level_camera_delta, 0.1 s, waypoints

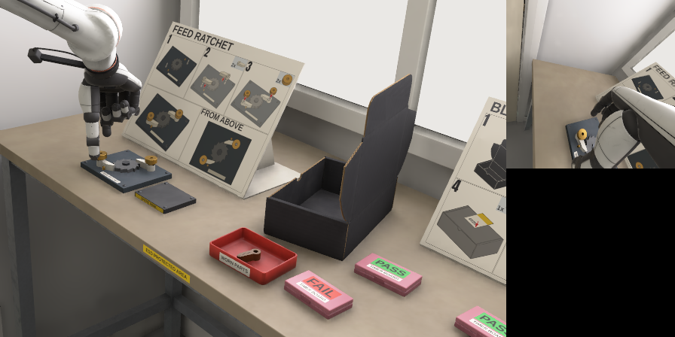R -280 551 1340, 0 100 0, 1 0 100, 70, tips 21 4 177, 21 127 178, 9 62 105, -14 57 94, -31 55 84. Camera 625, 3 41 91, 100 -7 0

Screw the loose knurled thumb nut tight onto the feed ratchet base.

R499500499500501500474t500517500i500480500m500500500r500500500l500499499
